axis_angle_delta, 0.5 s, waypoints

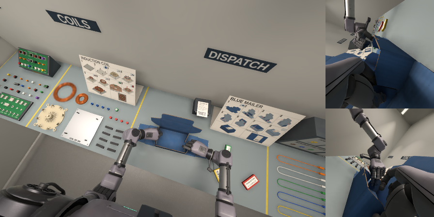R 318 -117 921, 12 58 -80, 13 80 59, 30, tips 15 15 109, 24 76 109, 5 44 74, -11 40 66, -27 38 59. L 358 96 895, 52 -20 -83, 3 98 -22, 0, tips 15 -42 123, 21 -53 125, 5 -55 124, -12 -43 56, -28 -40 51. Base. Camera 214 16 1788, 35 10 -93, 28 -96 0

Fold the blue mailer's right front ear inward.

right position: -1.3 5.8 -0.1; rotation: -0.11 0.39 0.91 20.5; gripper: 2.9; thumb: 0.0 0.1 0.0; index: 0.1 0.0 0.0; middle: 0.0 -0.1 0.0; ring: 0.0 0.1 0.0; little: 0.0 0.0 -0.2
left position: -0.1 0.0 -0.6; rotation: -0.02 1.00 -0.04 0.9; thumb: 0.8 -2.7 -1.3; index: -0.1 1.7 -0.8; middle: 0.0 1.6 -0.9; ring: 0.0 0.1 0.0; little: 0.0 0.1 0.1
base: 0.0 0.0 0.0
